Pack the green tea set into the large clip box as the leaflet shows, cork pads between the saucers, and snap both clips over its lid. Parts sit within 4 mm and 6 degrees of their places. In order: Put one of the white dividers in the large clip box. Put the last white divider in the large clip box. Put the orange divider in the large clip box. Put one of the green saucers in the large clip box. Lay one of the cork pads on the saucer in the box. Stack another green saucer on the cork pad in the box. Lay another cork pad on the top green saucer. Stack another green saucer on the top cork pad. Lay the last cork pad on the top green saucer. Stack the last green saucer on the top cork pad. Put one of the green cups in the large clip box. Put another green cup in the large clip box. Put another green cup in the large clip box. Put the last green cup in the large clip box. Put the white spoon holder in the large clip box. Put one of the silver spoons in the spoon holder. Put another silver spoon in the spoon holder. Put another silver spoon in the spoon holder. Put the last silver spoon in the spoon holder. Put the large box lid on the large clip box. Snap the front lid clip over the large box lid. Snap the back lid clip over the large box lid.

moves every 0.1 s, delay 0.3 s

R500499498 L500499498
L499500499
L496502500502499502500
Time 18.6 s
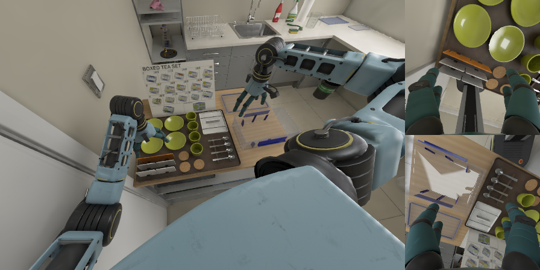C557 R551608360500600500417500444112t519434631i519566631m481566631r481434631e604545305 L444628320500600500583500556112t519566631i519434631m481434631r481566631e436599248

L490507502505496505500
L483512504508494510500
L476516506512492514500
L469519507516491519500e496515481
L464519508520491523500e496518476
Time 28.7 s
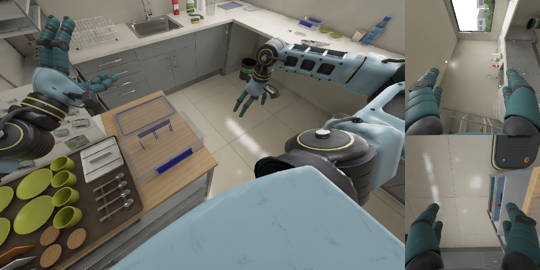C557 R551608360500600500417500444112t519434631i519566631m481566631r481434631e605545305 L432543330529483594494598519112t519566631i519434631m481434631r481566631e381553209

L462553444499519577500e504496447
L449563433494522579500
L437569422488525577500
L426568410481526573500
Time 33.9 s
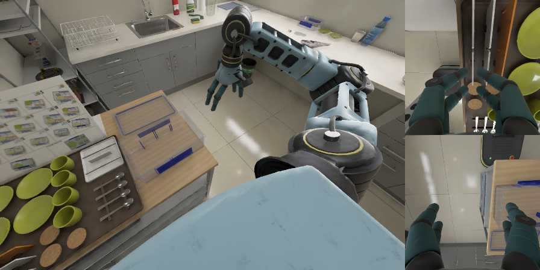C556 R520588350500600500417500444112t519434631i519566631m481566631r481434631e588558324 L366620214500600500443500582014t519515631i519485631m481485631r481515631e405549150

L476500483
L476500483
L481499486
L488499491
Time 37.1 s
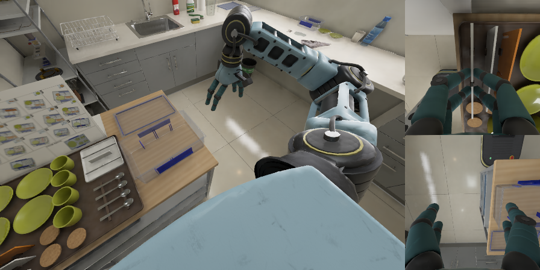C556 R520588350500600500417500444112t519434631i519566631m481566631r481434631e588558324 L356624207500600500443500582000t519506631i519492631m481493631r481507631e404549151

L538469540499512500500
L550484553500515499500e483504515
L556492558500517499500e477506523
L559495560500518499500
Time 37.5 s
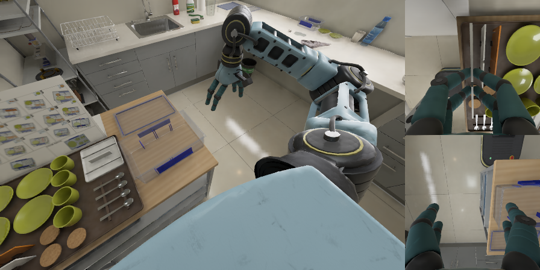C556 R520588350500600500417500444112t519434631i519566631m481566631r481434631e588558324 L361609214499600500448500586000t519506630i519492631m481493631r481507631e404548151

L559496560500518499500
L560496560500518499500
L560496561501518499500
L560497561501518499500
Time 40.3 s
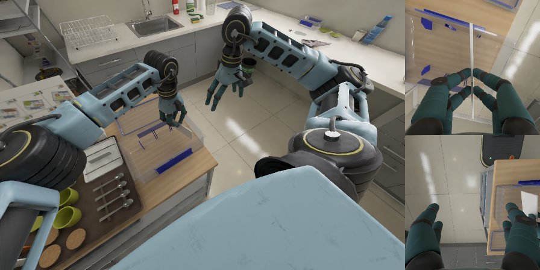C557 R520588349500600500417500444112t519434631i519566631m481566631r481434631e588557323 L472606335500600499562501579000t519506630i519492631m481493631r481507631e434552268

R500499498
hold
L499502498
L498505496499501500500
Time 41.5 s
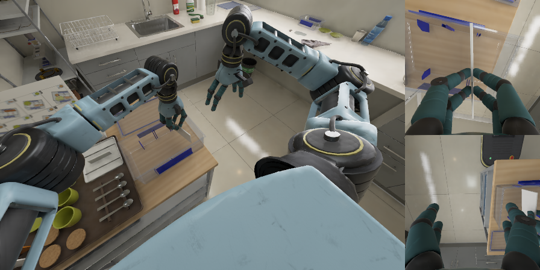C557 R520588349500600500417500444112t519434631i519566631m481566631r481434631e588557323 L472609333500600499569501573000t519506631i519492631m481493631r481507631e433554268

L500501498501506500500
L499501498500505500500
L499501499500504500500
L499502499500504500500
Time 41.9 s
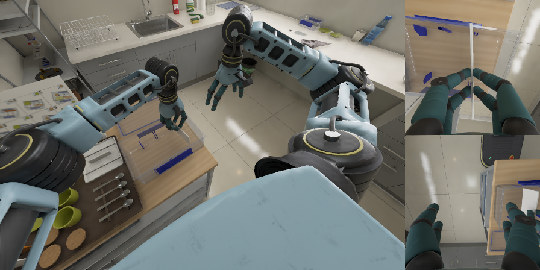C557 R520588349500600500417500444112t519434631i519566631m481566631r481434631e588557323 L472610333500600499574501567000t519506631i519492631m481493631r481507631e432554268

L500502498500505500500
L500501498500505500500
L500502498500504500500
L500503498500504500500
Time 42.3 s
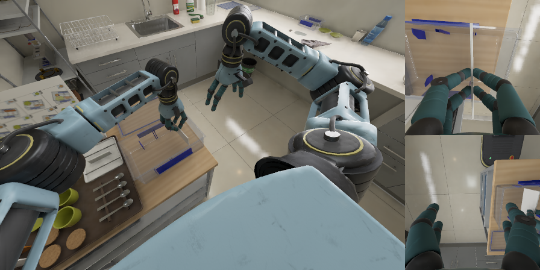C557 R520588349500600500417500444112t519434631i519566631m481566631r481434631e588557323 L472611334500600499578501563000t519506631i519492631m481493631r481507631e433555268

L500506498500504500500
L500509498
L499512498
L499514498501500500500
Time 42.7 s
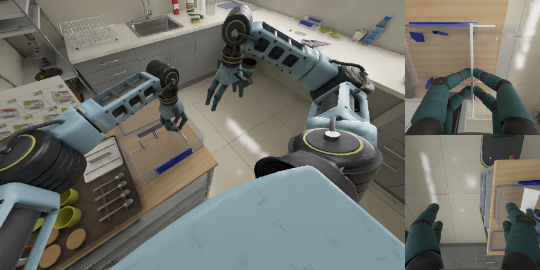C557 R520588349500600500417500444112t519434631i519566631m481566631r481434631e588557323 L472612333499600499581501559000t519506631i519492631m481493631r481507631e433555268

L499515499
L500515498
L500518498
L500523498
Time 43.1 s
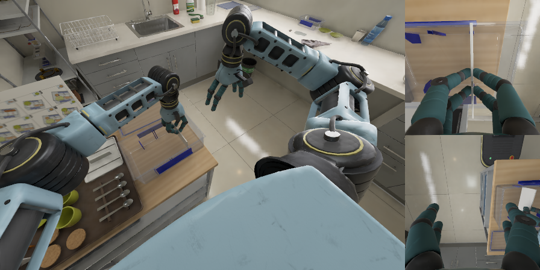C557 R520588349500600500417500444112t519434631i519566631m481566631r481434631e588557323 L472617333499600499581501558000t519506631i519492631m481493631r481507631e433557268

L500527498
L499527499
L499523499
L499517498
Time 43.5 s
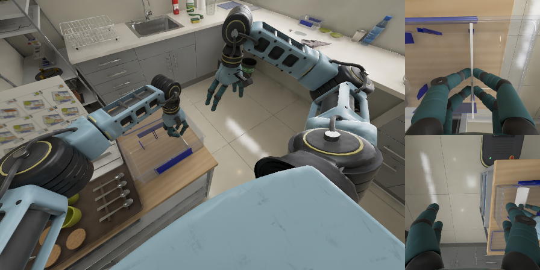C557 R520588349500600500417500444112t519434631i519566631m481566631r481434631e588557323 L472624333499600499581501558000t519506631i519492631m481493631r481507631e434561268

L500511498
hold
Li500517491m500515492
hold
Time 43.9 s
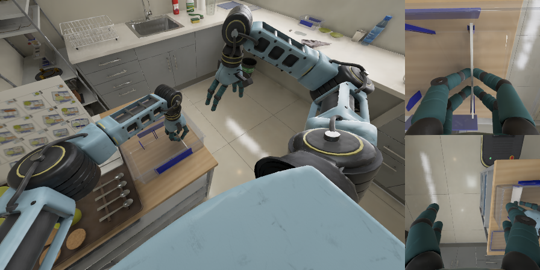C557 R520588349500600500417500444112t519434631i519566631m481566631r481434631e588557323 L472631333499600499581501558000t519506631i519492631m481493631r481507631e435564267

hold
hold
L500499499t500493497i500513494m500511495r500488494
Lt500498499i500504498m500504498r500496498
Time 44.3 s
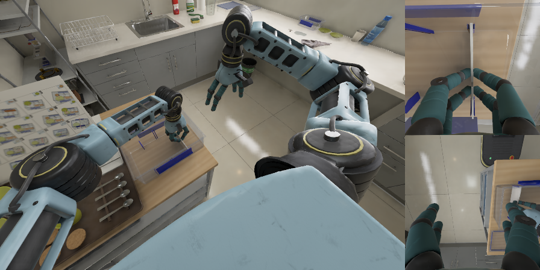C557 R520588349500600500417500444112t519434631i519566631m481566631r481434631e588557323 L472632333499600499581501558000t519506631i519492631m481493630r481507631e435564267

Lt500501500i500499500m500499500r500501500
L500497498t500503500i500497500m500497500r500503500
L500490498t500505500i500496500m500495500r500505500
L500480498t500507500i500494500m500494500r500507500
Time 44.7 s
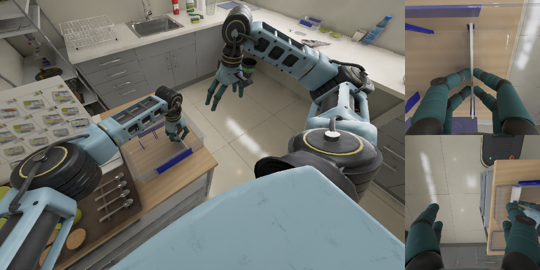C557 R520588349500600500417500444112t519434631i519566631m481566631r481434631e588557323 L472631333499600499581501558000t519507631i519491631m481492631r481508631e435564267

L499465498i500496500r500505500
L498454497
L493447493500498500500m500499500
L486447486500495500500
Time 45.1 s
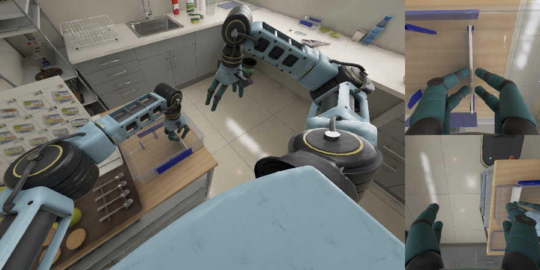C557 R520588349500600500417500444112t519434631i519566631m481566631r481434631e588557323 L472626333499600500581501558013t519514631i519485631m481486631r481514631e434562267

L471461471499489500500
L457478457499484500500
L446493447499481500500
L441501443499479500500
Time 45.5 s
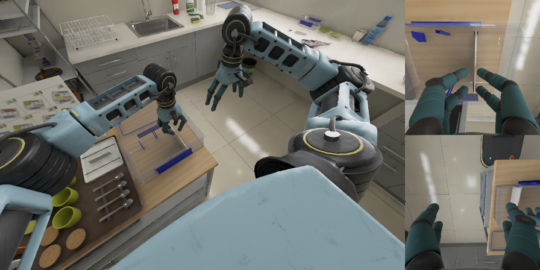C557 R520588349500600500417500444112t519434631i519566631m481566631r481434631e587557323 L468609329499600500578500562014t519515631i519485631m481485631r481515631e425554265

L441505442499479500500
L441506441498479500500
L441506441498479500500
L441507441498478500500
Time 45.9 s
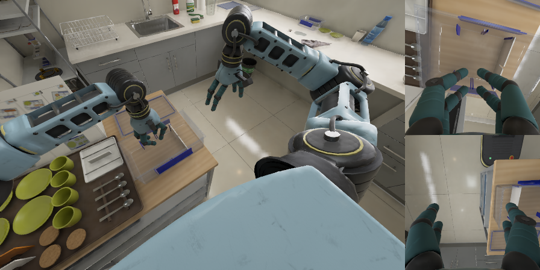C557 R520588349500600500417500444112t519434631i519566631m481566631r481434631e588557323 L450608312499600501562499579014t519515631i519485631m481485631r481515631e402554251

L441507441498478500500
L441507441499478500500
L441506441499478500500
L441507441499478500500
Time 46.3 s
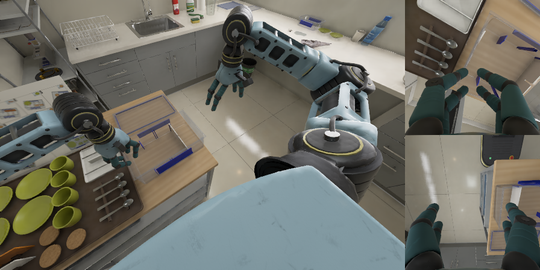C557 R520588349500600500417500444112t519434631i519566631m481566631r481434631e588557323 L430610293500600501541499591014t519515631i519485631m481485631r481515631e387555229

L441507441498478500500
L441507442498479500500
L441507442499479500500
L441507442499479500500
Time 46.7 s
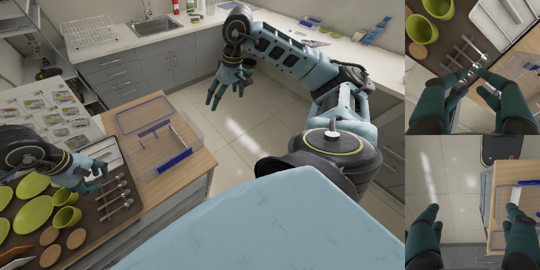C557 R521588349500600500417500444112t519434631i519566631m481566631r481434631e588557323 L411612273500600501516499599014t519515631i519485631m481485631r481515631e381555202

L441507441499478501500
L441507441499478501500
L441507441499478501500
L441507442499478500500
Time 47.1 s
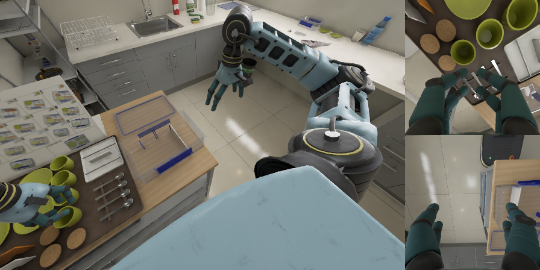C557 R520588350500600500417500444112t519434631i519566631m481566631r481434631e588557323 L391614254500600501492499600014t519515631i519485631m481485631r481515631e385553178

L441507442499478500500
L442507442499479501500e519496472
L445506445499480501500e515499478
L451505451500482501500
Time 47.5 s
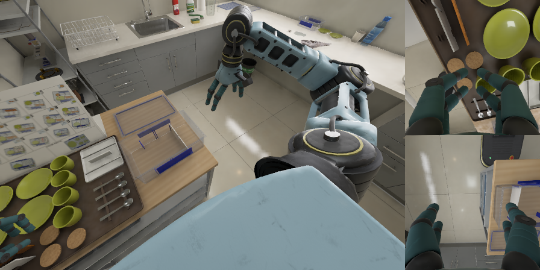C557 R520588350500600500417500444112t519434631i519566631m481566631r481434631e588558323 L372617235501600500467500594014t519515631i519485631m481485631r481515631e393550162

L461504461500486501500
L472504471499489501500
L484502482
L493501491
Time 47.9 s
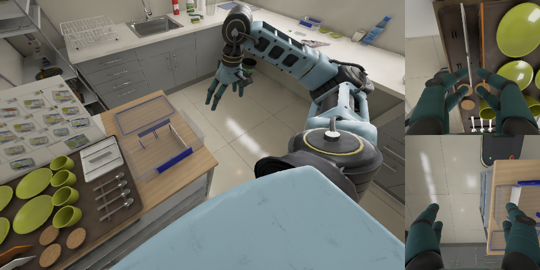C556 R520588350500600500417500444112t519434631i519566631m481566631r481434631e588558324 L355618218501600501448500585014t519515631i519485631m481485631r481515631e398550157

hold
hold
hold
L501506500
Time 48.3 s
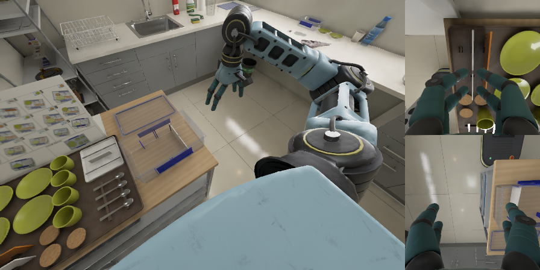C556 R520588350500600500417500444112t519434631i519566631m481566631r481434631e588558324 L351619214500600500443500582014t519515631i519485631m481485631r481515631e399550156

L501514500
L501522500
L501526500
L501525499
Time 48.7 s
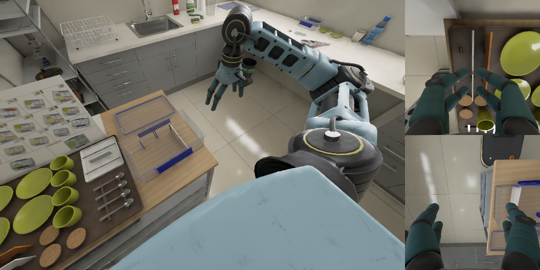C556 R520588350500600500417500444112t519434631i519566631m481566631r481434631e588558324 L351621214500600499443501582014t519515631i519485631m481485631r481515631e398550157

L501520499
L501512499
L501505499
hold
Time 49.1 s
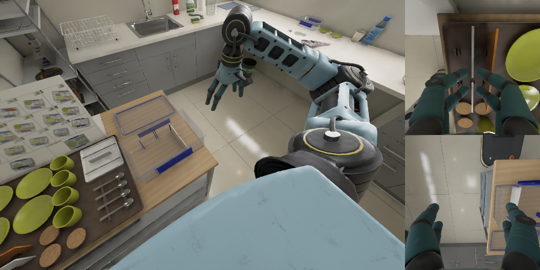C557 R520588350500600500417500444112t519434631i519566631m481566631r481434631e588558324 L351630214500600499443501582014t519515631i519485631m481485631r481515631e397550158

hold
L501500500t500495500i500505500m500505500r500496500
L501500501
Lt500495500i500505500m500505500r500496500
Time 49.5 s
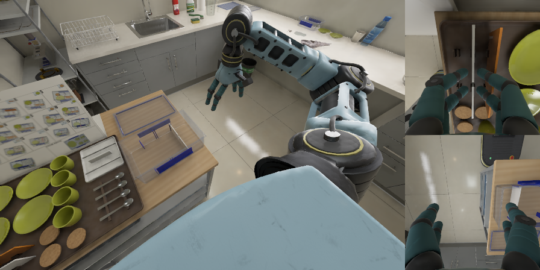C556 R520588350500600500417500444112t519434631i519566631m481566631r481434631e588558324 L350631214500600499443500582014t519515631i519485631m481485631r481515631e397550158

Lt500495500i500505500m500505500r500496500
Lt500495500i500505500m500505500r500496500
Lt500495500i500505500m500505500r500496500
L501495499t500501500i500500499m500500499r500496500
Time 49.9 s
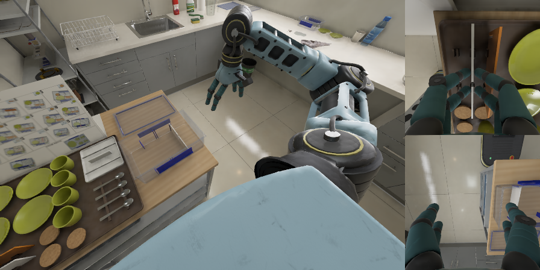C557 R520588350500600500417500444112t519434631i519566631m481566631r481434631e588558324 L351631214500600499443500582003t519509631i519490631m481490631r481511631e396550159

L501488499t500497498i500505498m500504498r500497499
L501477500t500492496i500511495m500511495r500492496
L501465500t500489495i500517492m500517492r500486493
L502453501t500489495i500517492m500517492r500485493
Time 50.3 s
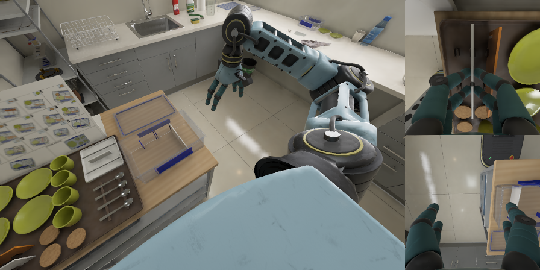C556 R520588350500600500417500444112t519434631i519566631m481566631r481434631e588558324 L351630214500600500443500582001t519508631i519491631m481491631r481508631e397550158

L506447504500502500500r500485492e505499493
L520453518500506500500e501502498
L535465533500512500500m500515492
L547480546500516500500
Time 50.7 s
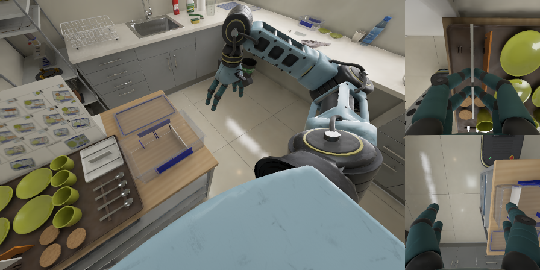C556 R520588350500600500417500444112t519434631i519566631m481566631r481434631e588558324 L351616215500600500443500582000t519507631i519493631m481493631r481508631e399549156

L554489552500518499500
L557494556500519499500
L559496556500520499500
L559496556500520499500
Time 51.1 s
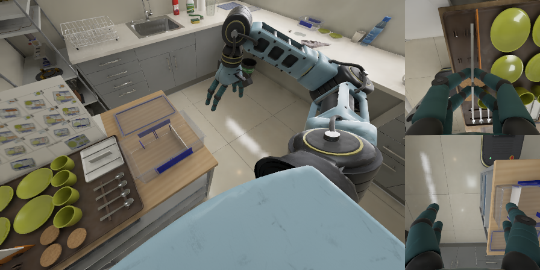C556 R520588350500600500417500444112t519434631i519566631m481566631r481434631e588558324 L364607228499600500457500590000t519507631i519493631m481493631r481508631e396550159

L559496556500520499500
L559496556500520499500
L559497557501520499500e478503564
L559497556501520499500
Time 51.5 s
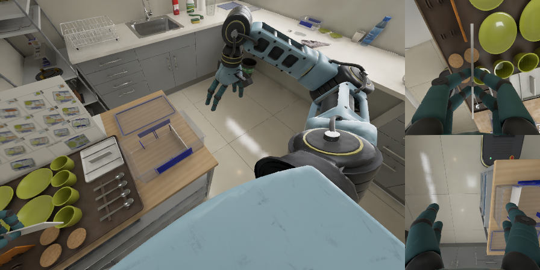C557 R520588350500600500417500444112t519434631i519566631m481566631r481434631e588558323 L383606247499600499479501598000t519507631i519493631m481493631r481508631e388551172

L559497556501520500500
L559497556501520500500
L560498556501520500500
L560499556501520499500
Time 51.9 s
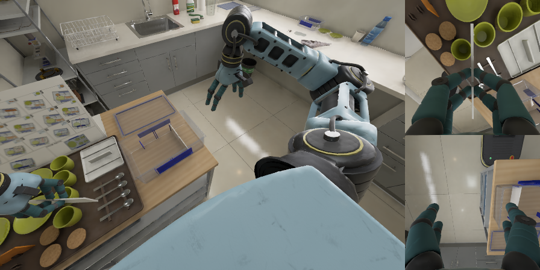C557 R520588349500600500417500444112t519434631i519566631m481566631r481434631e588557323 L402605267499600499502501600000t519507631i519493631m481493631r481508631e382552194

L559500556501520499500
L559501556501520499500
L559502556501520500500
L560502556501520500500
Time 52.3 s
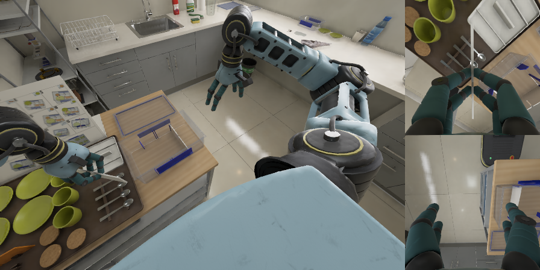C557 R520588349500600500417500444112t519434631i519566631m481566631r481434631e588557323 L421604286499600499525501597000t519507631i519493631m481493631r481508631e384554220

L559502555501519500500
L555502551501518500500
L549502546501516500500
L539501536502513499500
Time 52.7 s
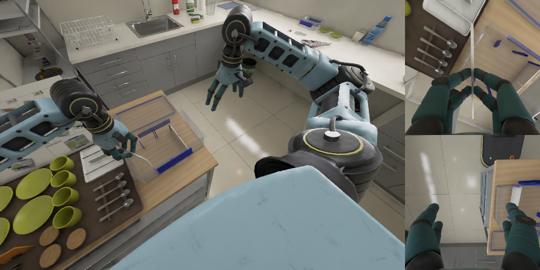C557 R520588349500600500417500444112t519434631i519566631m481566631r481434631e588557323 L440605306499600498546502589000t519507631i519493631m481493631r481508631e396554244

L528500526502510499500
L516500514
L508500506
hold
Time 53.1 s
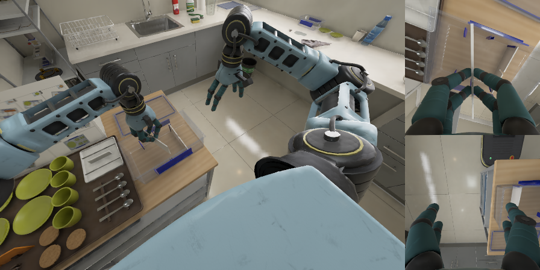C557 R520588349500600500417500444112t519434631i519566631m481566631r481434631e588557323 L453605319499600498560502580000t519507631i519493631m481493631r481508631e410554257

hold
hold
hold
hold
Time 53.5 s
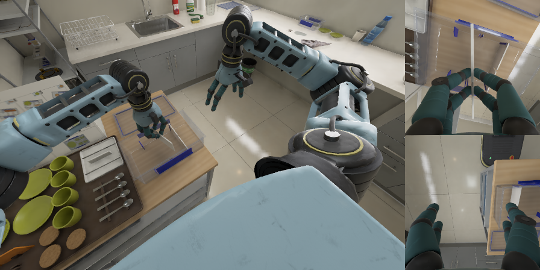C557 R520588349500600500417500444112t519434631i519566631m481566631r481434631e588557323 L456605321499600499562501579000t519507631i519493631m481493631r481508631e412554259

L499499498
hold
hold
L499500498
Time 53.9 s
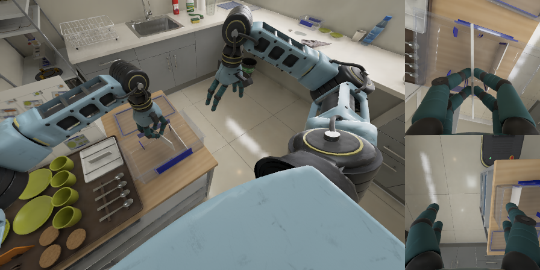C557 R520588349500600500417500444112t519434631i519566631m481566631r481434631e588557323 L456606321499600500562501579000t519507631i519493631m481493631r481508631e412554259

hold
hold
hold
L500503498500501500500
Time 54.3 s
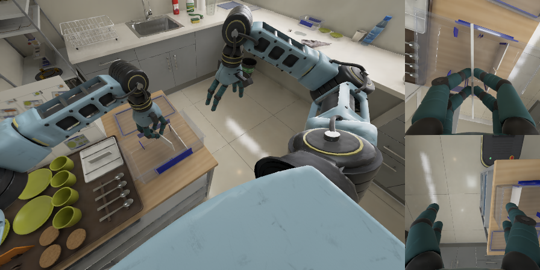C557 R520588349500600500417500444112t519434631i519566631m481566631r481434631e588557323 L455606321499600500562501579000t519507631i519493631m481493631r481508631e412554259

L500507498500502501500
L500509498500504501500
L500507498500505500500
L500505498500506500500
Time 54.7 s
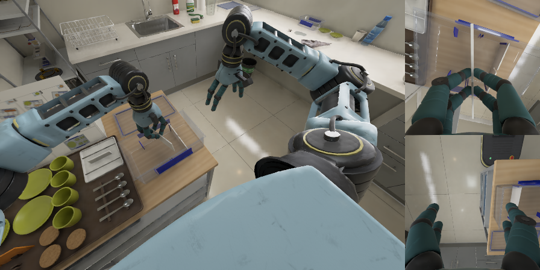C557 R520588349500600500417500444112t519434631i519566631m481566631r481434631e588557323 L455607321499600500562501578000t519507631i519493631m481493631r481508631e412554259

L499503499500507500500
L499502499500508500500
L500501499500508500500
L500501498500507500500
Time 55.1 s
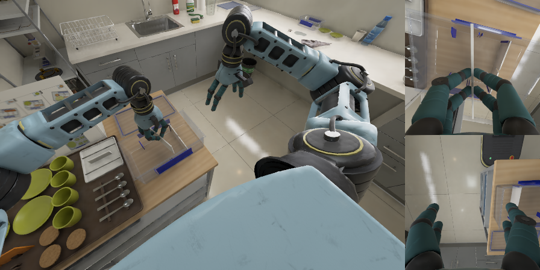C557 R520588349500600500417500444112t519434631i519566631m481566631r481434631e588557323 L455609321499600499567501574000t519507631i519493631m481493631r481508631e412555259

L500501498500506500500
L500502498501505500500
L499502498501505500500
L499502498500504500500
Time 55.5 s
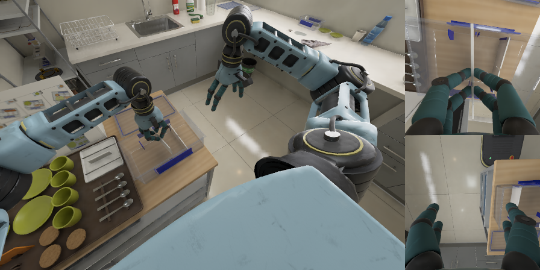C557 R520588349500600500417500444112t519434631i519566631m481566631r481434631e588557323 L455610321499600499574502568000t519507631i519493631m481493631r481508631e412555259

L499501499500504500500
L500501499500504500500
L500502499500505500500
L500503498500505500500
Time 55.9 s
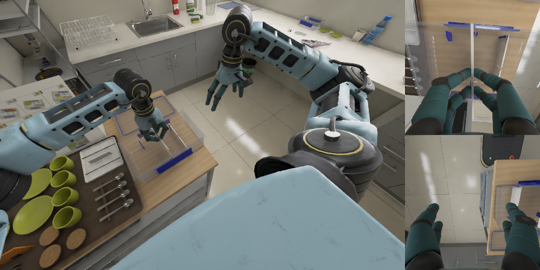C557 R520588349500600500417500444112t519434631i519566631m481566631r481434631e588557323 L455610321499600500577501564000t519507631i519493631m481493631r481508631e412556259

L500505498500504500500
L500509498
L500513499
L500518499
